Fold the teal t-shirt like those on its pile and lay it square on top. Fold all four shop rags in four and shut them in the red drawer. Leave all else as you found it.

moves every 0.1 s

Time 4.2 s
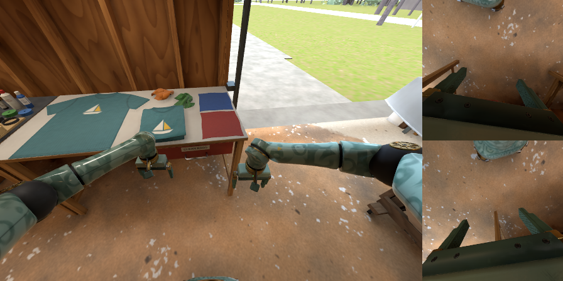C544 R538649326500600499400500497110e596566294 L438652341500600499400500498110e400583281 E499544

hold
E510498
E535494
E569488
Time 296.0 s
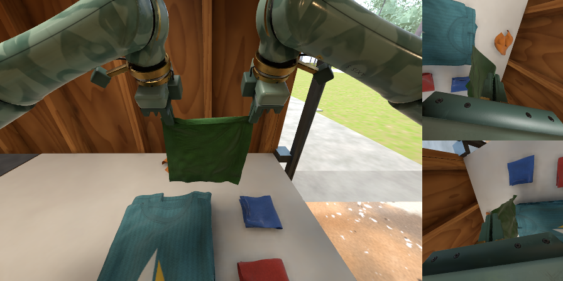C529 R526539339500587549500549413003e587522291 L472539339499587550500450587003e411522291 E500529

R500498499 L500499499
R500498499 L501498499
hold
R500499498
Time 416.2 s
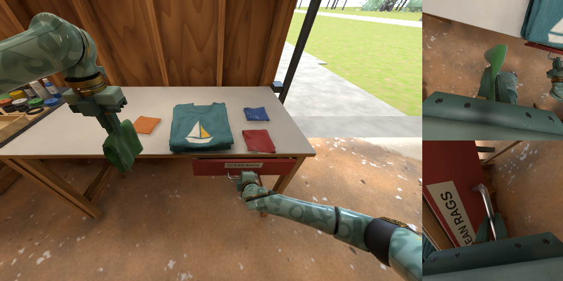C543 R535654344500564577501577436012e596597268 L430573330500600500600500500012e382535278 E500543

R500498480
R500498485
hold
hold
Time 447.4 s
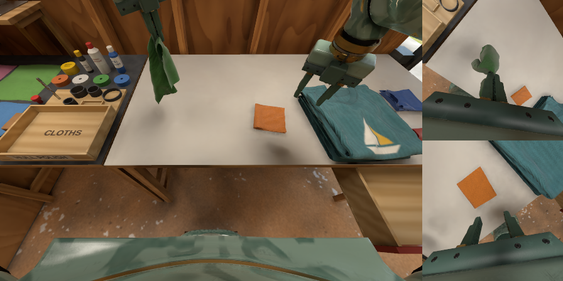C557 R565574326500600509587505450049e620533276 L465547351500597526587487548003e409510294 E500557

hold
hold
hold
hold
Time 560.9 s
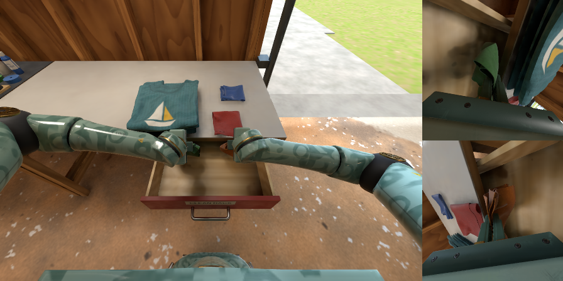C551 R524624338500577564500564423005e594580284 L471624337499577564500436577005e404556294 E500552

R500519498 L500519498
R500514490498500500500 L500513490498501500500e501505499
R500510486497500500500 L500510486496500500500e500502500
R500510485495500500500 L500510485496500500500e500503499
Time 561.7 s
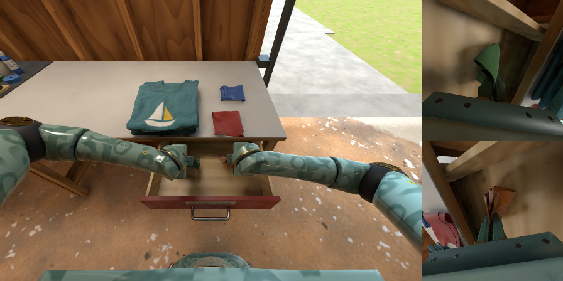C551 R524635326500585553500553415005e594584281 L471635326500585553500447585005e405561293 E500552

R500513479489500500500 L500512479489500500500
R500512481488500500500e500498501 L500512480488500500500
R500512482488500500500 L500512482488500500500
R500512483488500500500 L500512483489500500500
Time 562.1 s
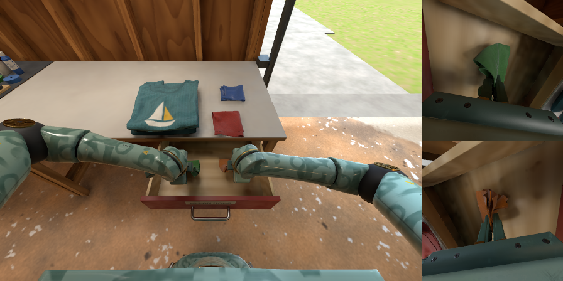C551 R524641318500592539500539408005e594584280 L471640318500592538500462592005e405562293 E500552

R500511488491500500500 L500511488491500500500
R500509494494500500500 L500509494494500500500
R500509497495500500500 L500509497496500500500
R500509497496500500500 L500509497496500500500
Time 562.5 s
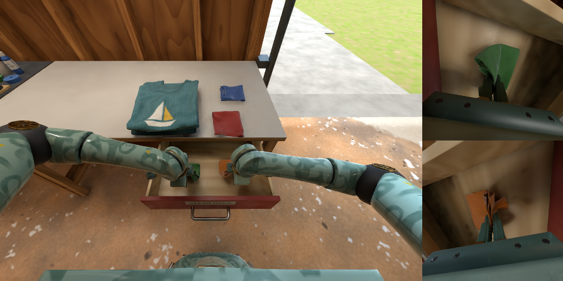C551 R524645316500595530500530405005e593585280 L471645316500595530500470595005e405564293 E500552

R500509497496500501500 L500509497496500500500
R500508497496500500500 L500508497496500500500
R500505498 L499505498
R499502499499500500500
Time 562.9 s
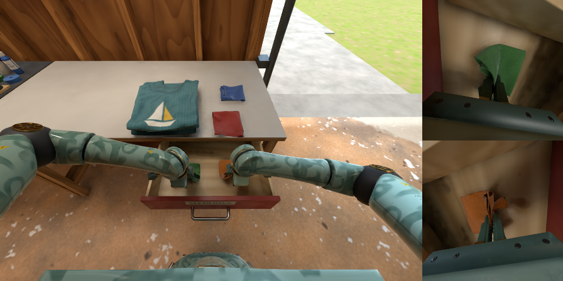C551 R524648315500597526500526403005e593586280 L471648315500597526499474597005e406565293 E500552

hold
hold
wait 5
R500499498499500500510 L500499499499500500504
R500498497498500500512 L500498498497500500512
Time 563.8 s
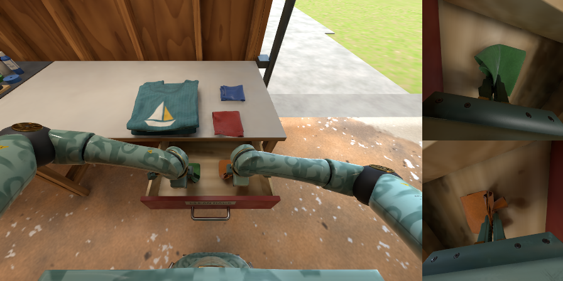C551 R524648314500597525500525403016e593586280 L471647315500597525500475597017e406565293 E500552

R500497497497500500500 L500498497497500500500
R501498497497500500509 L500498497497500500509
R500498497496500500500 L500498496497500500500
R500498497496500500500 L500497496496500500500
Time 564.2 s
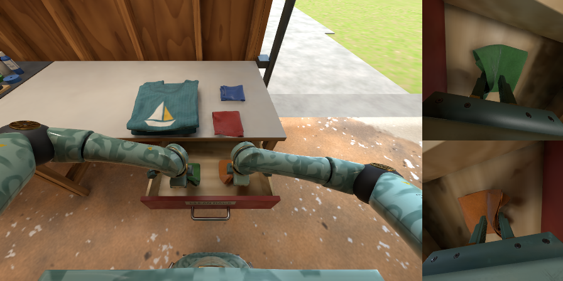C551 R524647313500598520500520402026e593585281 L471647313500598520499480598026e406564293 E500552

R500496494495500500500 L500497494495500500500
R500495491494500500500 L500495492494500500500
R500494490493500500500 L500494490493501500500
R500495489493500500503 L500495489493501500503
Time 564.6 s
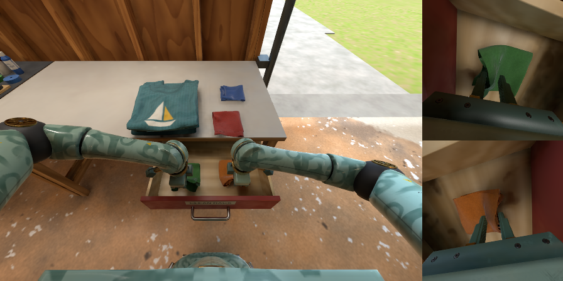C551 R524645310500599511500511401026e593584282 L471645310500599512500488599026e405562293 E500552

R500496489493500500500 L499496489493500500500
R500496488494500500500 L499496488493500500500
R500496488494500500500 L500496488494500501500
R500494489494500500500 L500494489494500501500
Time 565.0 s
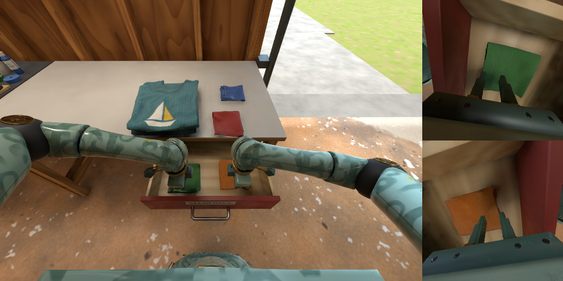C551 R524643305500600502500502400029e593583283 L471643305500600502500498600029e405561294 E500552

R500482494 L500482494
R500468499499500500504 L499468500499500500504
R500461502 L500461502
R501462503500499500500 L498462502500500500504
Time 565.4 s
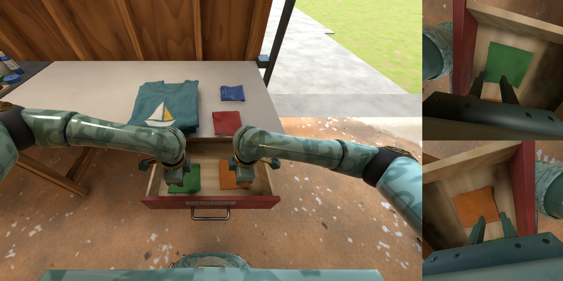C551 R524631305500600501500501400033e594576286 L471631305500600500500500600035e404553295 E500552

R504469510500493499500 L488467504
R508477517501486498503 L477472506500501500500
R510481520502482498500 L471474506
R511482520503482498500 L470475506500502501500
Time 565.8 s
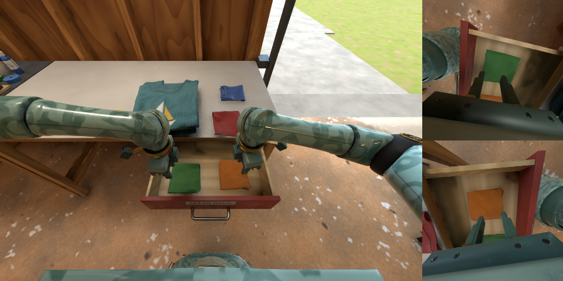C551 R528621312501600503520502402036e596569289 L462619307500600500501500600035e396545291 E500552

R512482520503482498500 L471475506500502501500
R512482520503482498503 L471475506499502501504
R511481521503482499500 L470474506
R510481521503482499500 L470474506500501500500
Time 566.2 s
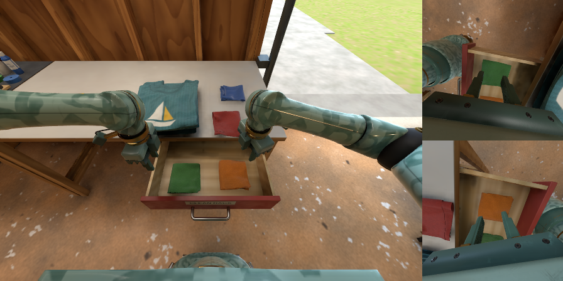C551 R532614321502600507545505411039e598565290 L449608310500600500503500600039e386538283 E500552

R511482521503482498500 L471475506500502500500
R511482520504482498504e502497500 L471475506500502501503
R511482520503482498500 L471475506
R511482520503483498500 L470474506500501501500
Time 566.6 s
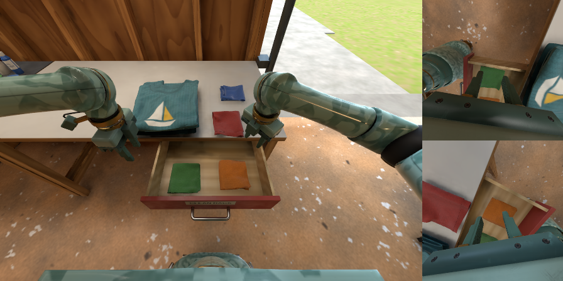C551 R537606329502599512567507426043e599563290 L437597312500600500506500600042e378534275 E500552

R511481521503483498500 L470474506
R511482520503482499503 L470475506500502500500
R511482520503482499500 L471475506
R510483519503483498500 L473476506500501501503
